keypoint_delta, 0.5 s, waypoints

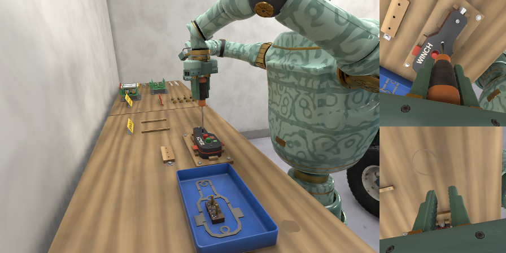R 22 227 1005, 1 100 0, 98 -1 21, 18. L 34 173 759, 0 100 -1, 84 1 53, 29. Base. Camera 375, -2 35 93, 100 5 0

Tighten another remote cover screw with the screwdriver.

R500500500501500499501500500 L498500497456499495545499508 B500500500
